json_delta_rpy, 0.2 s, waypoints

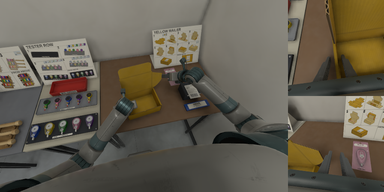R 630 -280 144, 68 25 -68, 13 -97 -22, 30. L 486 34 46, 42 6 -91, 13 -99 0, 40. Base. Head -12 58. Camera 122 -16 763, 52 -11 -85, -21 -98 0

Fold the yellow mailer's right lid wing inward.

{"right": {"position": {"x": -1.2, "y": 27.0, "z": 2.8}, "rotation": {"roll": 0.2, "pitch": 0.5, "yaw": -1.0}, "grip": 0.00}, "left": {"position": {"x": 0.2, "y": 0.2, "z": -0.8}, "grip": 0.00}}
